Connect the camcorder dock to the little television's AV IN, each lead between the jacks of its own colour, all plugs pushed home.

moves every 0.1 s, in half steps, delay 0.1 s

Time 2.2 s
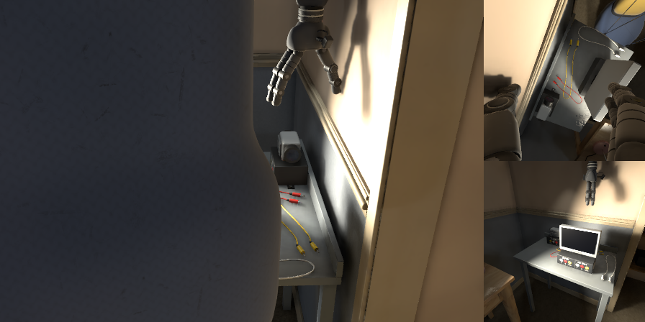C527 R540599540500600500408500460152t500408677i515590678m485590678e438473534

R498496496
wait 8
R499500499501502499500t500501500i500499500m500499500
R497514503505514494500t500509500i500491500m500491500
R493530507511530491500t500512500i500488500m500488500
R489544512515544487500t500511500i500489500m500489500
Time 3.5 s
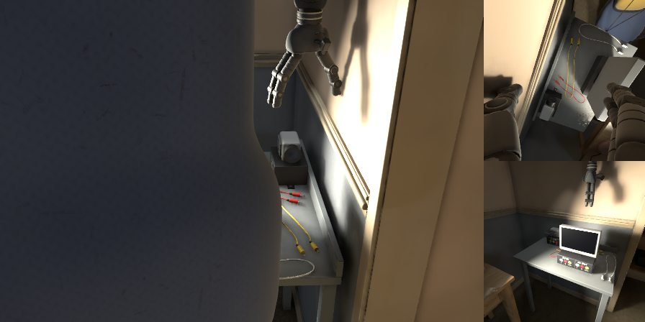C527 R540601541503600503406503467148t500414677i515584679m485584679e437474534

R489552515521552484500t500508499i500490499m500490499
R488560516526556483500t500507500i500489500m500489500
R488564516529560483500t500506500i500489500m500489500
R488562516532558486500t500506500i500489500m500489500
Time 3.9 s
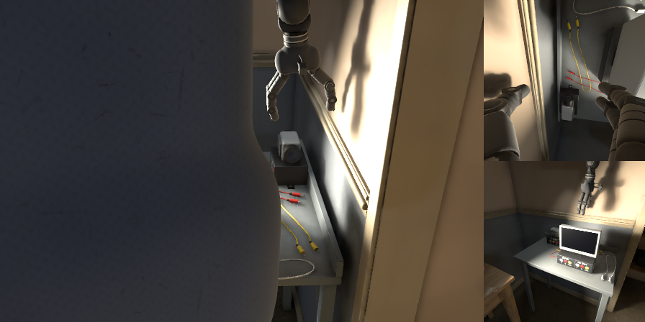C527 R539613545516598514401515506123t500425677i515570678m485570678e426485532

R488556513529552489500t500507500i500489500m500489500e435574479
R491546510527544492500t500508500i500489500m500489500
R492540509525536493500t500508500i500489500m500489500
R493530507521528495500t500508500i500489500m500489500
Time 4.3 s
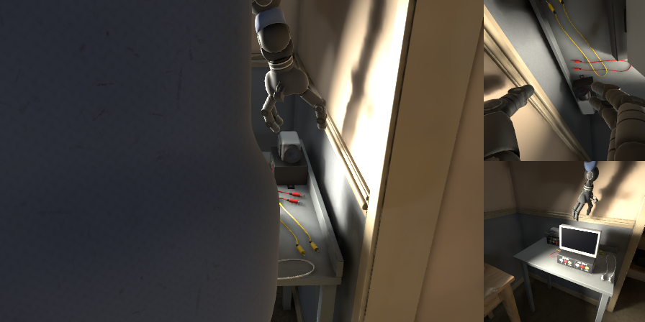C527 R537625549529592524412517544101t500434677i515557678m485557678e413499528

R493524505517520496500t500509500i500488496m500488496
R496510502508510497500t500509500i500488491m500488491
R499502499504504498500t500509500i500488485m500488485
Rt500509500i500489486m500489486
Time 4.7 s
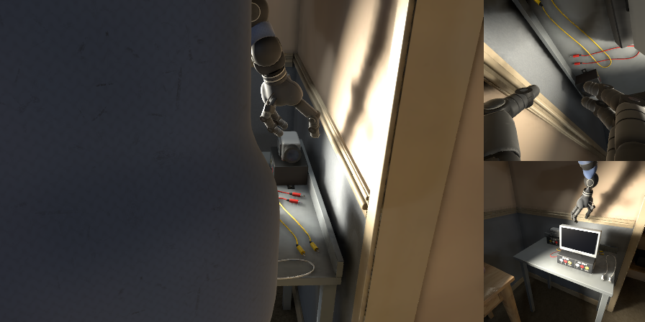C527 R536629550535589529418514556075t500444677i515541672m485541672e406507524

Rt500511493i500489490m500489490
Rt500512489i500490496m500490496
Rt500512484i500491499m500491499
R498494496t500512487i500495500m500495500
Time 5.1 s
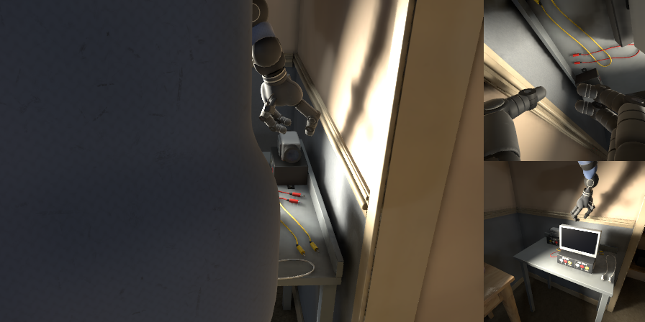C527 R536629550535589529418513556047t500458669i515528660m485528660e405507524

R498494493t500509492i500495500m500495500
R500494494t500507497
Rt500505500
Rt500505500
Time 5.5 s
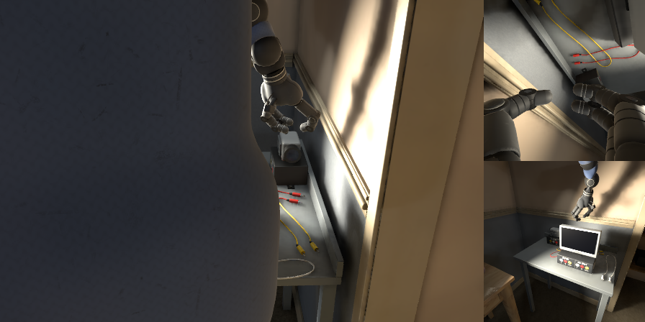C527 R536629550535589529418513556031t500469658i515523660m485523660e405507524

Rt500503500
Rt500502500
R501496496t500502499i500498499m500498499
R503496494t500505498i500495498m500495498 B501501501
R505496491t500501500i500499500m500499500 B502501501
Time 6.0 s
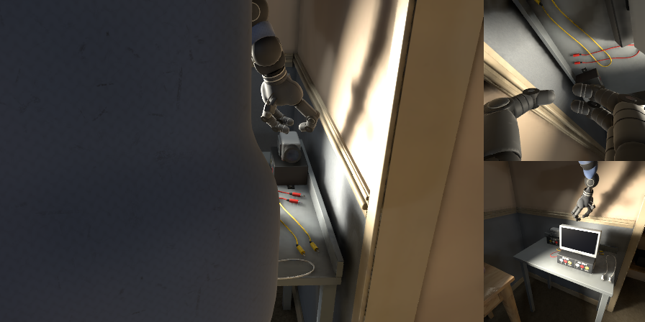C527 R536629550535589529418513556026t500474659i515522660m485522660e406507524

R505496491t500501501i500502501m500502501 B503501502
R509498490500502500500i500503501m500503501 B503501502
R512498490 B504502502
R515496487 B504502503
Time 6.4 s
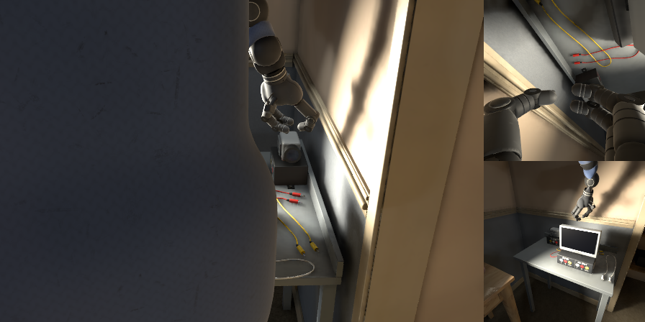C527 R536629550535589529418513556023t500476658i515521660m485521660e405507526

R515496487 B505503504
R518496484500502500500 B506503504
R519496482 B507503504
R522496482500502500500 B507503505
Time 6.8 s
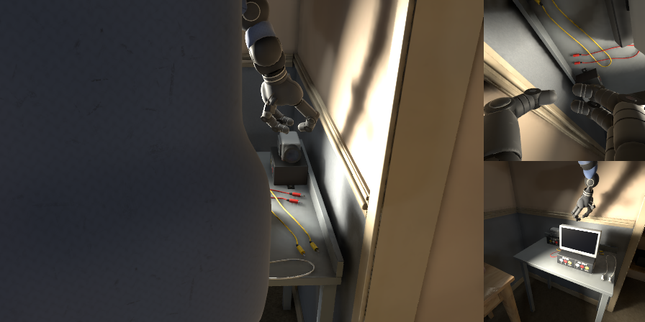C527 R536629550535589529418514556024t500476659i515522660m485522660e405508529

R523498481 B507504505
R526496478501502499500 B508504505
R527496476501504499500e528504517 B509504506
R529496475 B509504506
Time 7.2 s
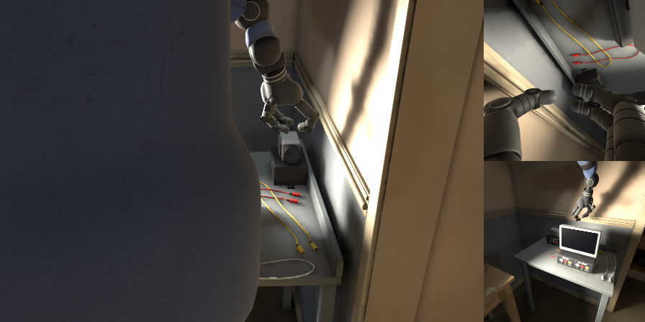C527 R536629550535589529418514556024t500476659i515522660m485522660e405508534

R531498475500502500500 B510505507
R534498472500502500500 B511505507
R536496473500504500500 B511505507
R537496472 B511506508
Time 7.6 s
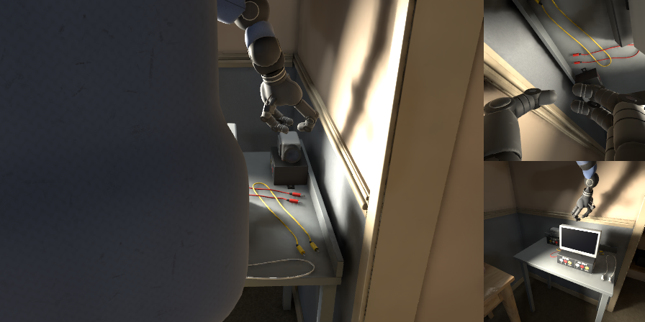C527 R536629550535589529418514556024t500476659i515522660m485522660e405508540

R537496469500502500500 B512506508
R538496467500504500500 B513506508
R541498467 B513506509
R541498467500504500500 B513506509
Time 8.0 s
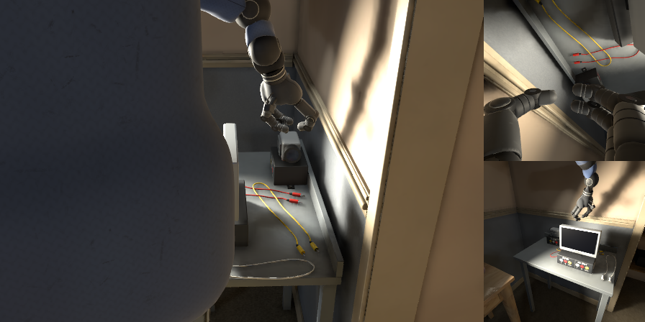C527 R536628550535589529418514556024t500476659i515522660m485522660e406509548

R542496466e558504526 B513507509
R545496466500504500500e562502527 B514507509
R547496464500504500500e563504526 B514507509
R547496464500504500500e562508524 B515507510
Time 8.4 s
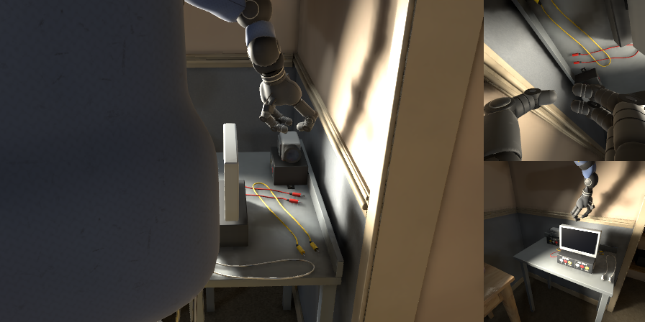C527 R536629551535589529418514556024t500476659i515522660m485522660e408509557

R548498463500504500500e563508520 B515507510
R548496463500504500500 B515507510
R549496461500504500500 B515508510
R549494461500504500500 B516508511
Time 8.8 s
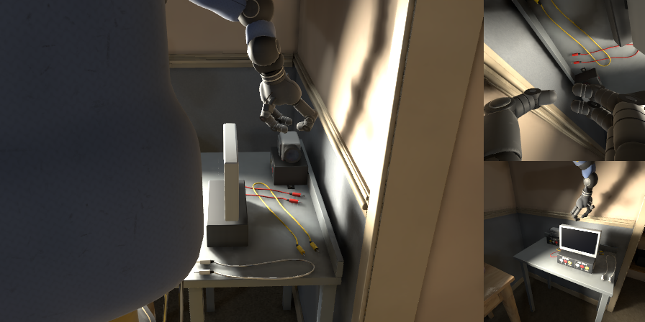C527 R536629551535589529418514556024t500476659i515522660m485522660e411510565

R551496460500504500500 B516508511
R549498461500504500500 B516508511
R553498460500504500500 B516508511
R552496461500504500500 B516507510
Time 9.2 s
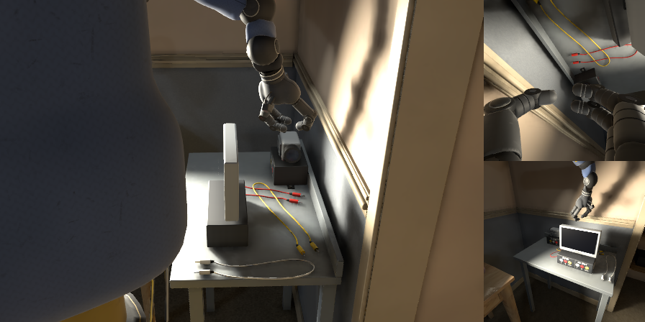C527 R535629551535589529418514555024t500476659i515522660m485522660e414510574

R553496460500504500500 B516508511
R555496458501504499500 B517508511
R551496460503504500500 B517508511
R551496460501504501500 B516508511
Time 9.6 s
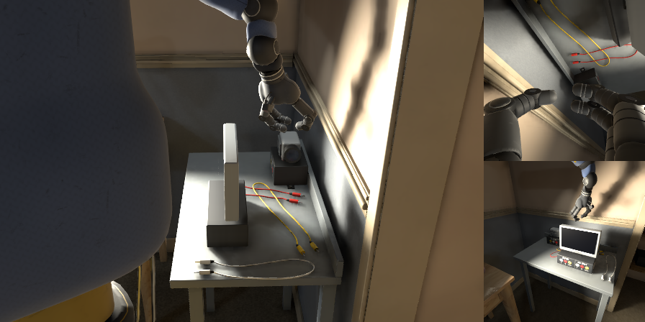C527 R535629552535589529418514555024t500476659i515522660m485522660e418511581

R553496460500504500500 B516508511
R552496461500504500500 B516508511
R552498461500504500500 B516508511
R552498461500504500500 B516508511
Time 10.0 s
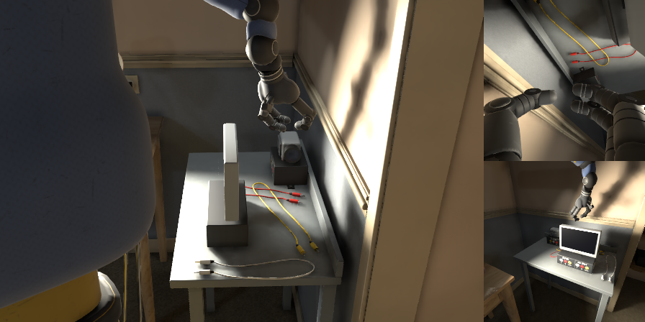C527 R535629552535589529418514555024t500476659i515522660m485522660e422511587

R552496461500504500500 B516508510
R551496462500504500500 B516508510
R548496463500504500500 B516507510
R549496461500504500500 B516507510
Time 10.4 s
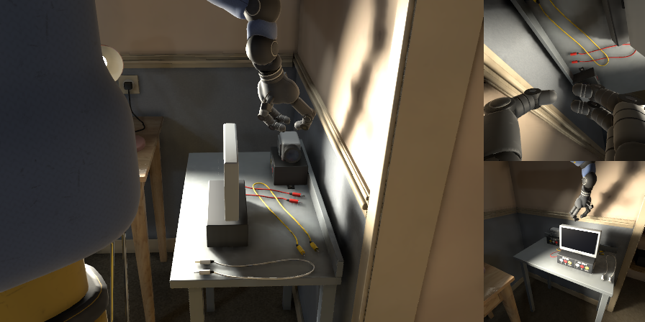C527 R534629552535589529418514555024t500476659i515522660m485522660e425512592

R549498461501504499500 B515507510
R548498463501504499500 B514507510
R547496464501504501500 B514507510
R545496466501504501500 B514507510
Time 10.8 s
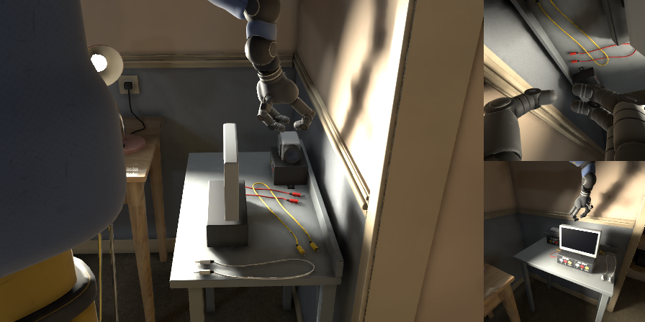C527 R534629553535589529418514555024t500476659i515522660m485522660e428513595

R544496467500504500500 B514507509
R541496467 B514507509
R541496467500502500500 B513507509
R543496468500504500500 B512506508
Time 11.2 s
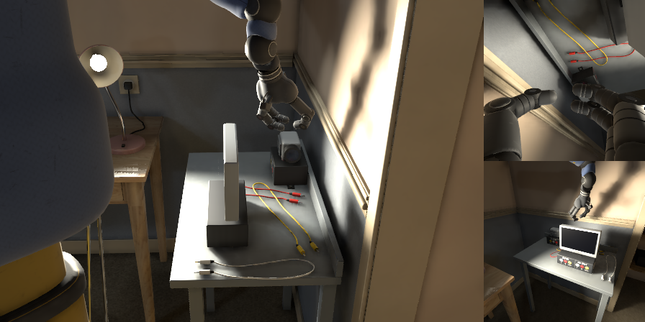C527 R533629553534589529418514555024t500476659i515522660m485522660e429513598

R543498468 B512506508
R538498470501504499500 B512505508
R533496473 B511505507
R533496473500502500500 B511505507
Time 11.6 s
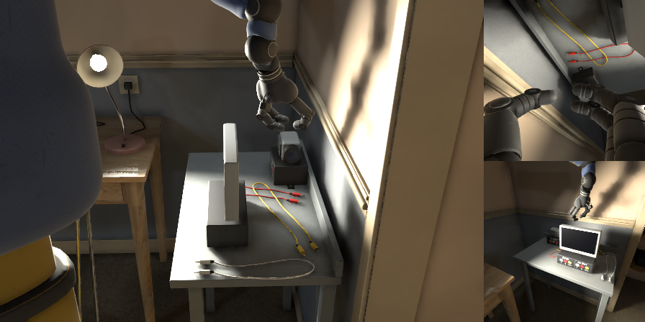C527 R533629553535589529418514555024t500476659i515522660m485522660e430514599

R533498473500502500500 B510505507
R531498475 B510505507
R530496476500502500500 B509505506
R529496478500504500500 B508504505
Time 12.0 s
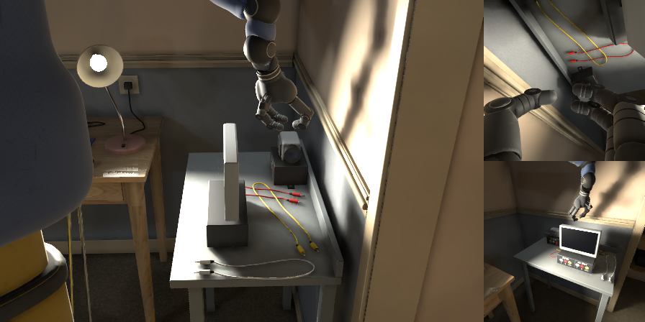C527 R533629554535589530417514554024t500476659i515522660m485522660e431515600

R526496480e525510493 B508504505
R525498479e527512492 B508503505
R520496481 B507503505
R519498485500502500500 B506503504
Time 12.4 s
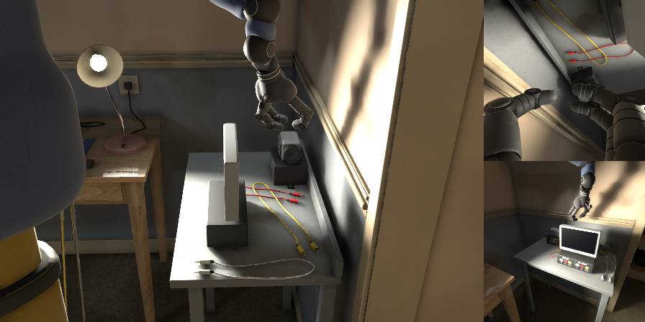C527 R533629554535589529417514555024t500476659i515522660m485522660e430516601

R516498485 B505503504
R515496484 B505502503
R514496485 B504502503
R511498491 B504502502
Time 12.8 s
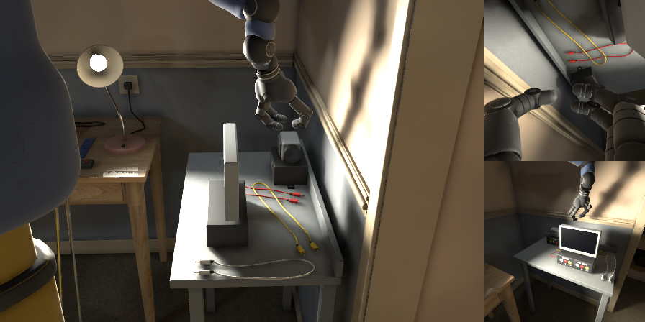C527 R533629554535589529417514554024t500476659i515522660m485522660e430516601

R510498493501502501500 B503501502
R507496493 B502501501
R505498491
R504498493 B501501501
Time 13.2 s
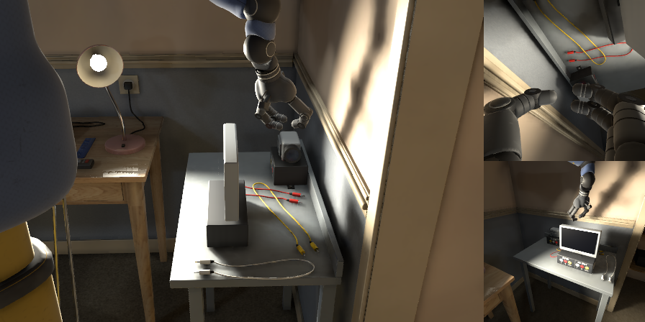C527 R532629554534589529417513555024t500476659i515522660m485522660e430516601

R503496494
R501496496
R505496494 B501500501
R510498493 B503501502
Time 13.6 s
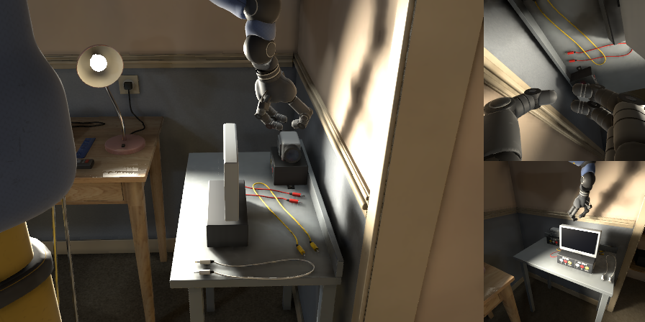C527 R532629554534589530417513554024t500476659i515522660m485522660e431516601

R511498491501502499500 B504502502
R512496487 B504502502
R515496484 B505502503
R519498482 B506503504
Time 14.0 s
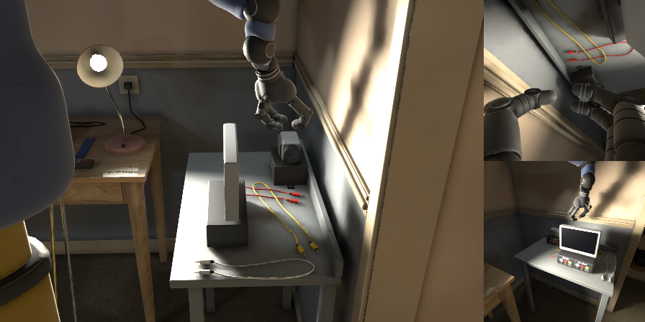C527 R533629554535589530417514555024t500476659i515522660m485522660e430516601

R522498482500502500500 B506503504
R523496481 B507503505
R525496479500502500500 B508504505
R526496478500502500500 B508504506
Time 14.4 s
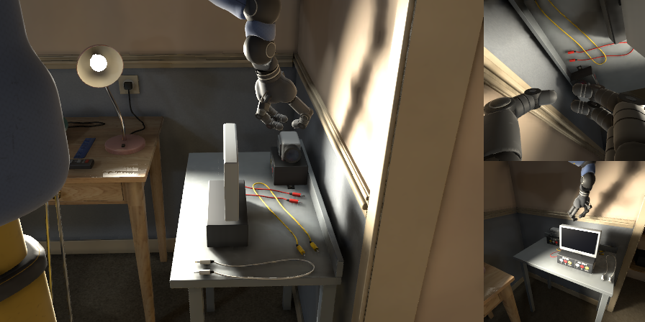C527 R533629554535589530417514555024t500476659i515522660m485522660e430516601

R526496478500502500500 B508504506
R530498476500502500500 B509504506
R533498476500502500500e532512489 B510505506
R532498477500504500500e529510486 B510505507
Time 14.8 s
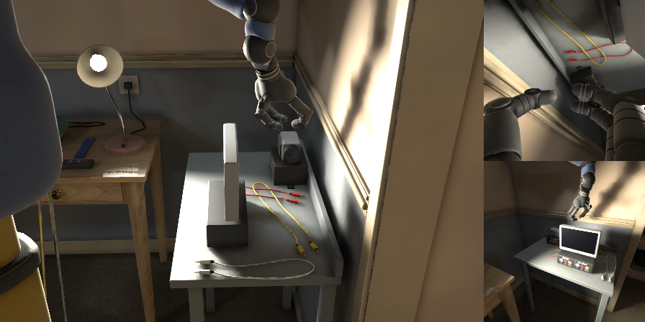C527 R532629554534589530417514554024t500476659i515522660m485522660e430517601

R531496475 B510505507
R531496475 B510505506
R531498475500502500500 B510505506
R531498475501504499500 B510505507
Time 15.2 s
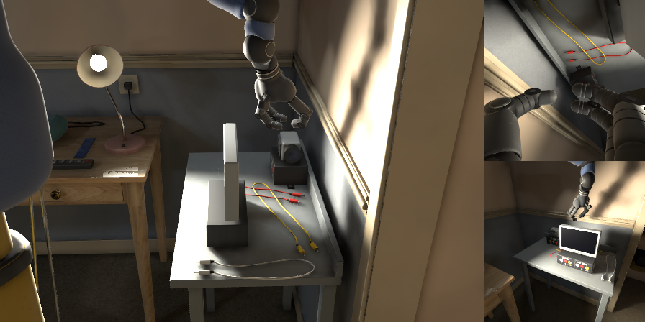C527 R532629554534589530417514554024t500476659i515522660m485522660e429518601

R531496475 B510504507
R533496476500502500500 B510504507
R532496477500502500500 B509505506
R529498478500502500500 B509505506
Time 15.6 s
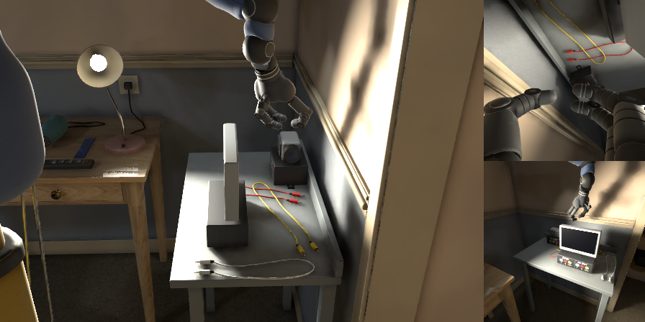C527 R532629555534589530417514554024t500476659i515522660m485522660e428518600

R526496478500502500500 B509504506
R526496478500504500500 B508504506
R525498482 B508504505
R522498482 B507503505
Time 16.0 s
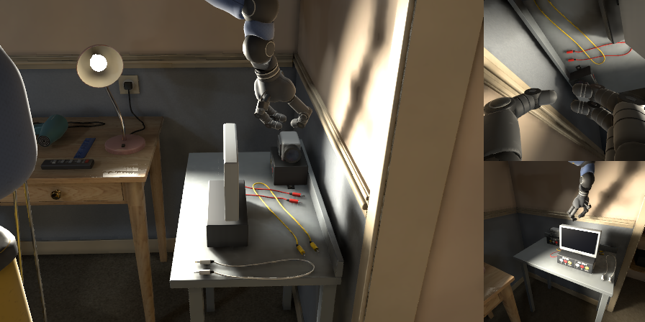C527 R532628555534589530417514554024t500476659i515522660m485522660e427518600

R519496482 B506503504
R516496485500502500500 B506503504
R515498487 B505502503
R512498490 B504502502
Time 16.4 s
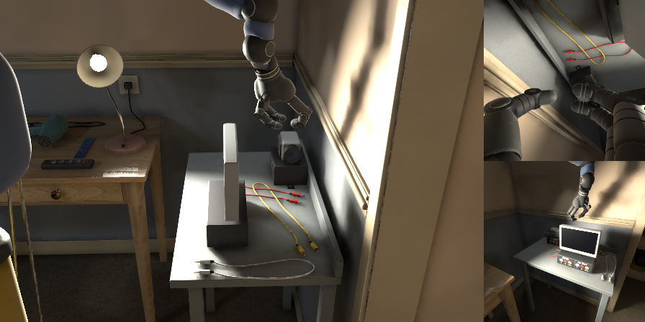C527 R532629555534589530417513554024t500476659i515522660m485522660e426518599

R511498491 B504502502
R507496493
R503496494 B501501501
hold
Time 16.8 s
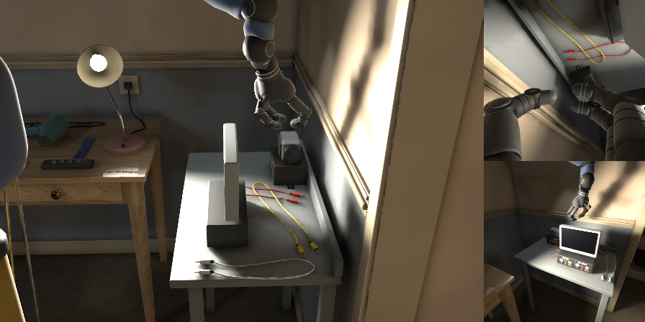C527 R532629555534589530417514554024t500476659i515522660m485522660e426518598

hold
hold
hold
hold
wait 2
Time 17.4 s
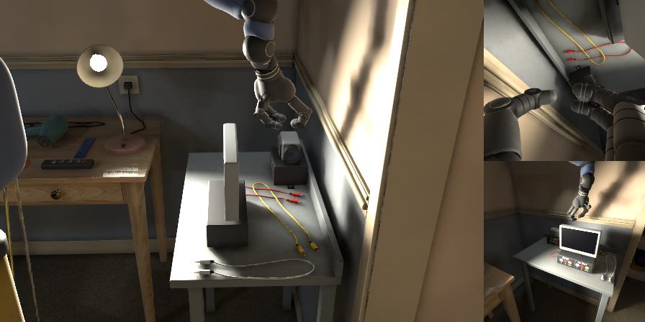C527 R532629555534589530417514554024t500476659i515522660m485522660e426518598

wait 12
R506518500504516501500
R511540502511534502500
R517560502516548506500
R521572503519558512500
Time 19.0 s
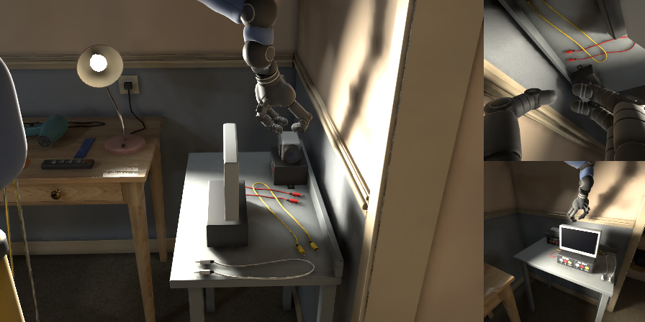C527 R533633555536589529423510563024t500476659i515522660m485522660e426518598

R527586503519568520500
R528592504520572529500
R524588503514568535500
R520582502509562538500
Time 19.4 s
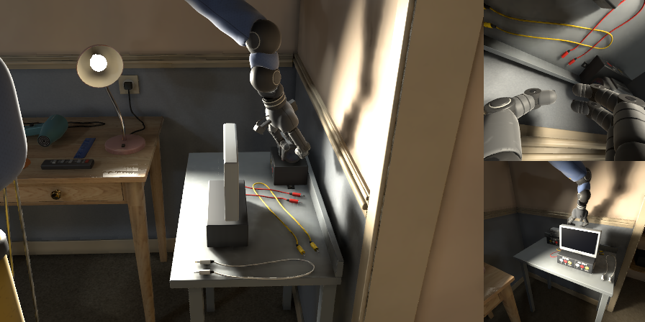C527 R538648556536589526453494588024t500476659i515522660m485522660e434518593

R517568502503554538500
R511558502500544535500
R510548501497534533500
R507540501497526527500
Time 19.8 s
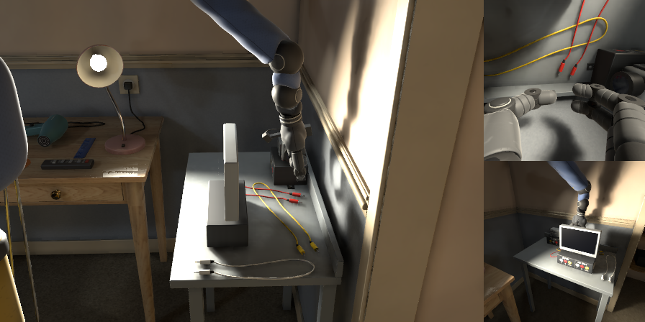C527 R542666556521596519498481598024t500476659i515522660m485522660e447521583

R506530503497520521500
R503522503496516516500
R500512500498510509500
hold
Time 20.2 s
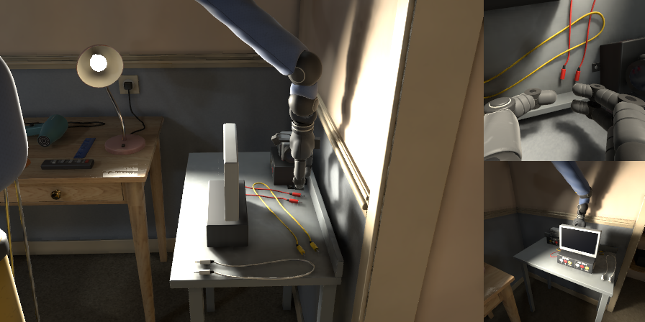C527 R544675557504599513521486597024t500476659i515522660m485522660e456524573

hold
hold
hold
hold
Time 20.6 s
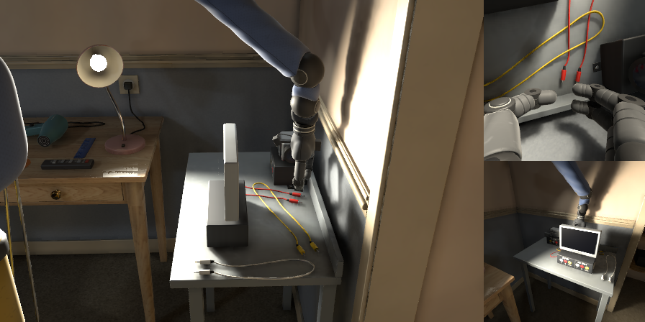C527 R544676556503599513523487596024t500476659i515522660m485522660e457525573

R496498502
hold
hold
hold
R486512503
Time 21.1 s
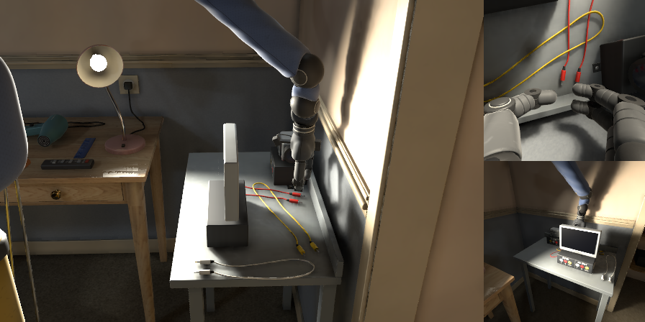C527 R544676557503599513523487596024t500476659i515522660m485522660e456525573

R476530508500498500500
R471540511
R471540508
R471538508
